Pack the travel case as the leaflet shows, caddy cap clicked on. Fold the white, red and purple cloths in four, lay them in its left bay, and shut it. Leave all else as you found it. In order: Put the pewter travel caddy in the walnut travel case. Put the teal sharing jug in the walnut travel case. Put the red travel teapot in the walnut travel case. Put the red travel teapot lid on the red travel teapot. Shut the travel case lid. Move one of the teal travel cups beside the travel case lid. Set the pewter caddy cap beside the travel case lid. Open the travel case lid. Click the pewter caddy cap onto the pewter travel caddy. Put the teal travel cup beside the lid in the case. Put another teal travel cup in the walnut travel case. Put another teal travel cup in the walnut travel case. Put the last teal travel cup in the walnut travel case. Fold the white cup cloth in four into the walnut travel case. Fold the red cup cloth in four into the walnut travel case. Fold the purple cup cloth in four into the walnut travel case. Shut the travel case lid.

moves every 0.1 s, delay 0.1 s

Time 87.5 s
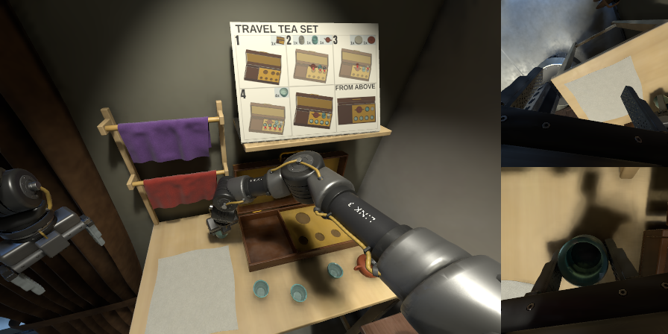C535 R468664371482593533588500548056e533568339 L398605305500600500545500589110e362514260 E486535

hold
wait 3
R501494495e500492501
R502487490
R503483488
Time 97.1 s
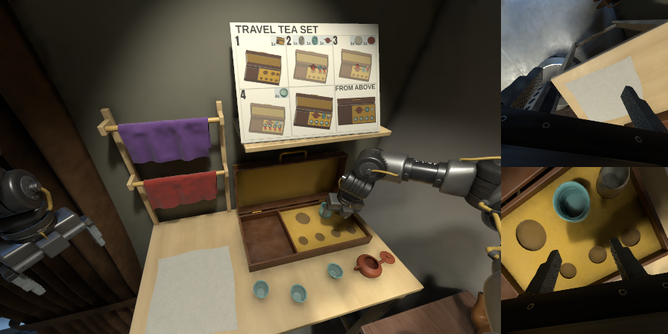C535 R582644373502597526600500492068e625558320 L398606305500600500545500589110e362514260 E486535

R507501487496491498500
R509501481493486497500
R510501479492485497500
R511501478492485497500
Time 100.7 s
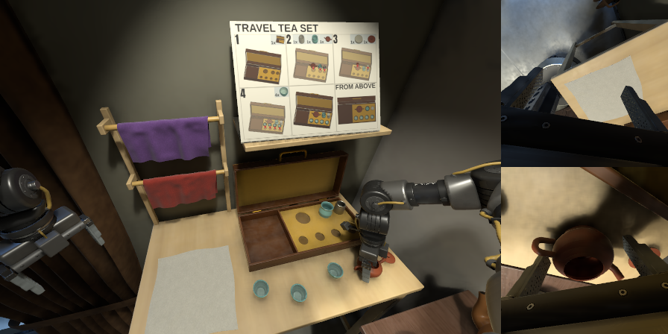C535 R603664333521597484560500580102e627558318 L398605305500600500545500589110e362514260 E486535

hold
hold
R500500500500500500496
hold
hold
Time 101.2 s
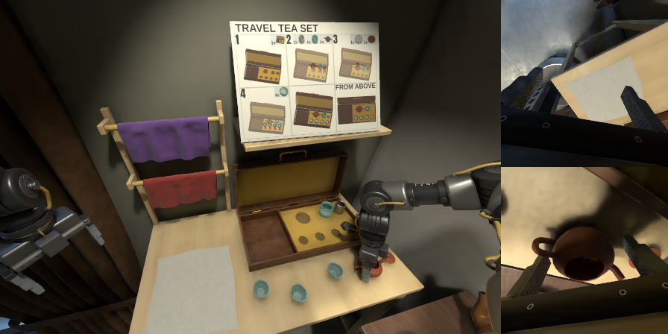C535 R603664333521597484560500580102e627559318 L398605305500600500545500589110e362514260 E486535

R500499500500500500496
hold
R500500500500500500496
hold
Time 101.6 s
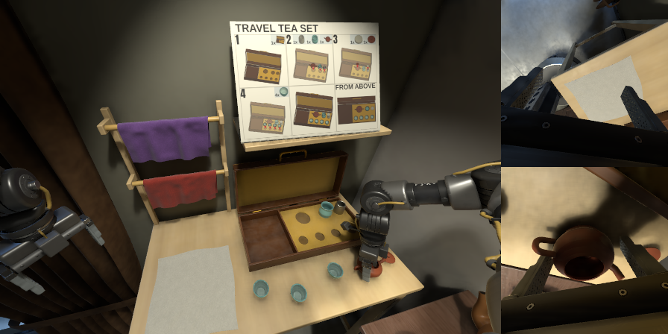C535 R603664333521597484560500580090e627558318 L398605305500600500545500589110e362514260 E486535

R500500500500500500496
hold
R500500500500500500496
hold
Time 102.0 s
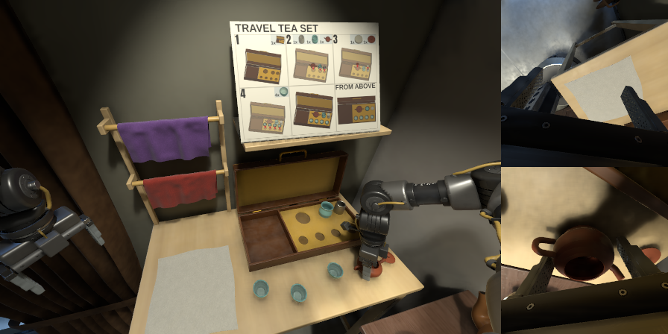C535 R603664333521597484560500580082e627559318 L398605305500600500545500589110e362514260 E486535

R500500500500500500496
hold
R500500500500500500496
hold
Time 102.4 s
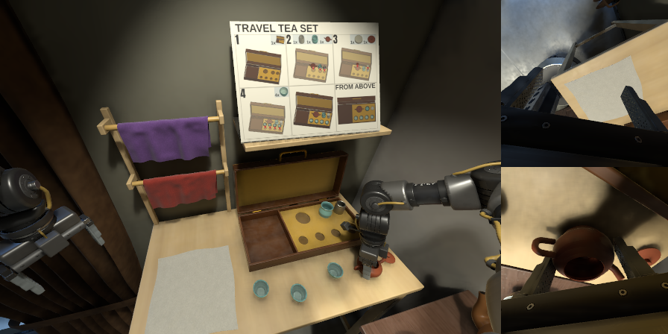C535 R603664333521597484560500580074e627559318 L398605305500600500545500589110e362514260 E486535

R500500500500500500496
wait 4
R500492500
R500485500
R500481500
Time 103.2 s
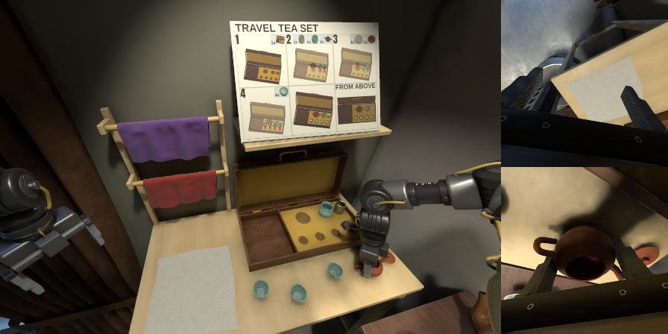C535 R603662334520597485560500580074e627558318 L398605305500600500545500589110e362514260 E486535

R499481500500499500500e503489498
R497481503500492500500e500486501
R494481506500486499500e497488504
R493482508500482499500e495489505
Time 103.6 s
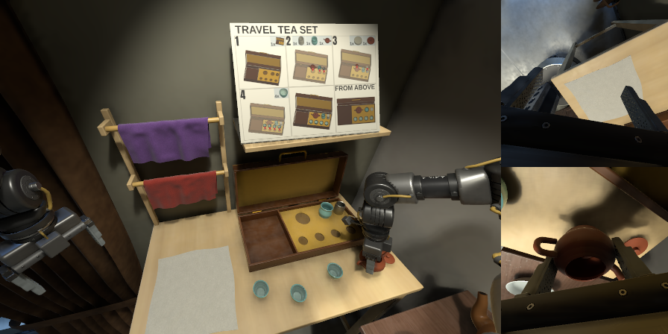C535 R602656334521597486554500584074e628554317 L398606305500600500545500589110e361514261 E486535

R492482509500482500500e495492504
R493488508500482500500e494492505
R493495506500482500500e494498505
R493499505500481500500e496499504
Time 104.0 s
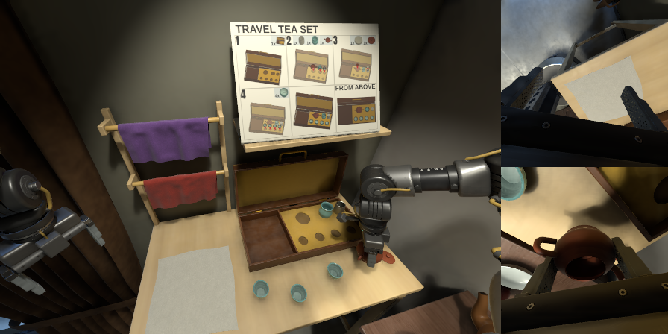C535 R600650338525597492531500595074e627550319 L398605305500600500545500589110e362514260 E486535

R493499505500481500500e494499505
R493499505500482500500
R493499505500482500500
R493499505500482500500
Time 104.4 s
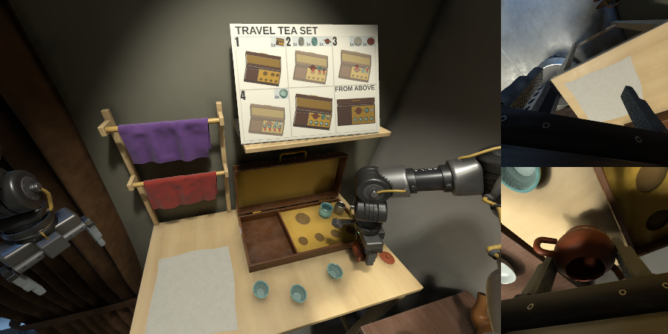C535 R597650340526597499505500600074e624550320 L398606305500600500545500589110e361514260 E486535

R493499505500482500500
R493499505500482500500
R493499505500482500500
R493499505500482500500
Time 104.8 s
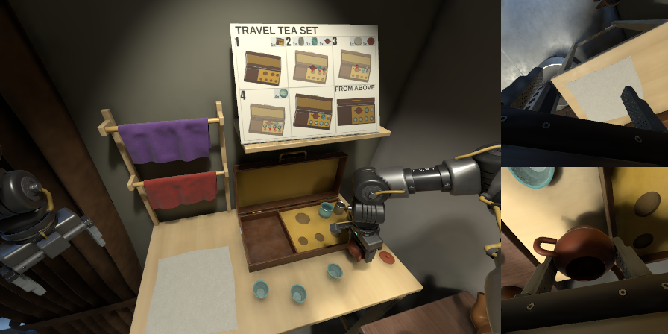C535 R594650342525597505479500598074e623550321 L398606305500600500545500589110e361514261 E486535

R492499505500482500500
R492499505500482500500
R492499505500482500500
R493499505501482500500e502497498
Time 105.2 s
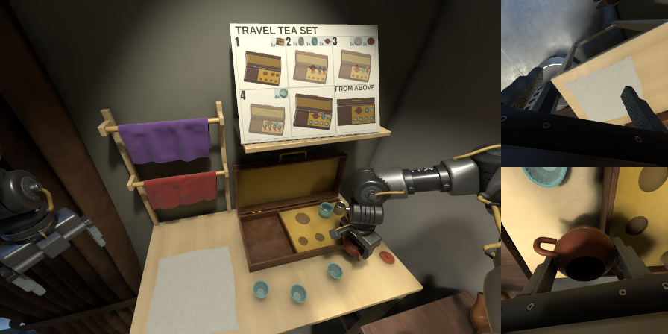C535 R591650344523597511455501589074e623551322 L398606305500600500545500589110e361514261 E486535

R493499505501482501500e502497498
R492498505500482500500
R492498505500482500500
R492499505500481500500
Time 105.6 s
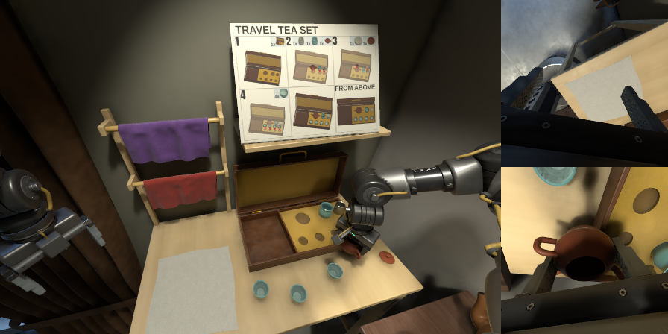C535 R587649346520597517433500575074e623550322 L398606305500600500545500589110e361514261 E486535

R492499505500481501500
R491499506500482500500
R492500506500482500500
R491500507500481500500
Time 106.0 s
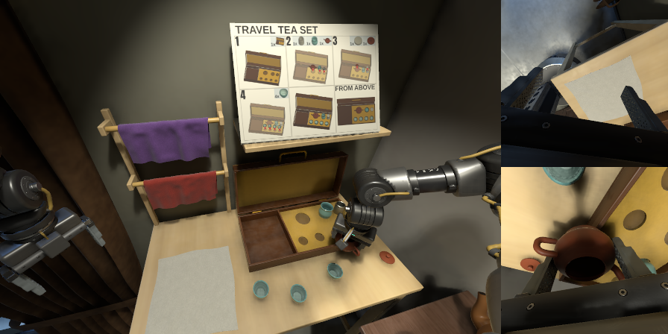C535 R584649349514597522416500554074e624550321 L398606305500600500545500589110e361514261 E486535

R492500507500482500500e505507496
R494500505501489500500e504507496
hold
hold
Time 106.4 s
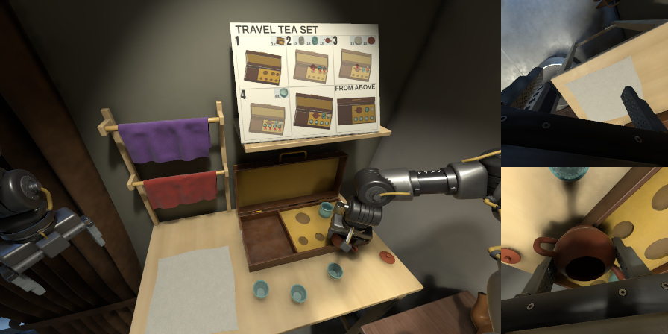C535 R581649351510596524407500536074e625552320 L398606305500600500545500589110e361514260 E486535

R500499500
hold
R498499501499496500500
R495500504499489500500
R492500507500483500500
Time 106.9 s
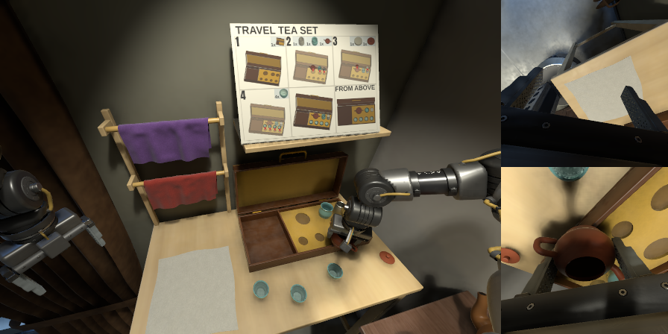C535 R581649351509597524406500535074e626552319 L398606305500600500545500589110e362514261 E486535

R491500507501481500500
R490500507500481501500
R491500507500481501500
R491499507500481500500
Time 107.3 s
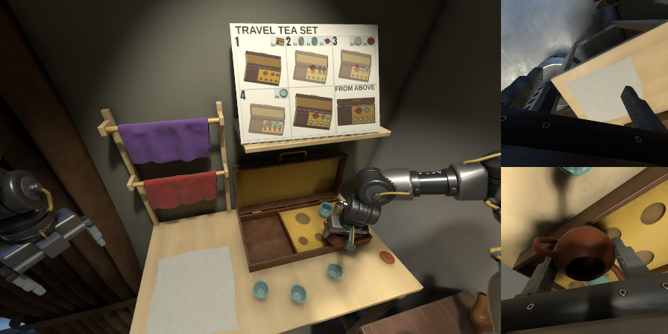C535 R577649354503597526400500510074e626553319 L398606305500600500545500589110e361514261 E486535

R491499507500482500500
R491500506500482500500
R491500507500481501500
R491500507500481500500
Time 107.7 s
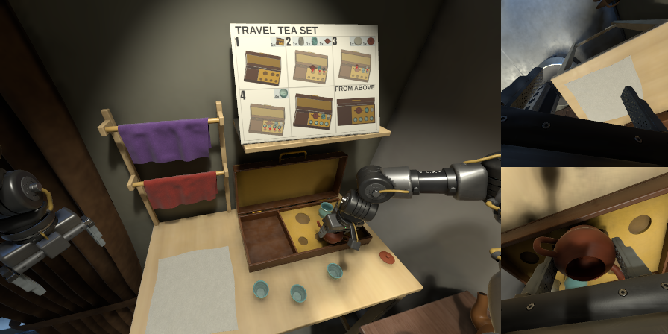C535 R574649357496597525401500483074e627554319 L398606305500600500545500589110e361514261 E486535

R491500507501481500500e497497503
R491500506501481500500
R491499506500482501500
R491499506500482501500
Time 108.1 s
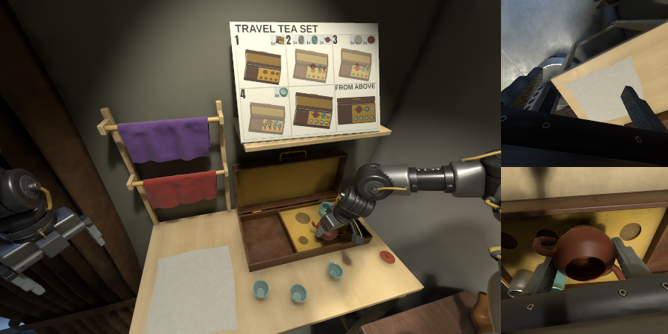C535 R570649360489597524410500457074e626552319 L398605305500600500545500589110e362514260 E486535

R491500506500481500500
R491500506500481500500
R491500507500481500500
R491501510500485500500
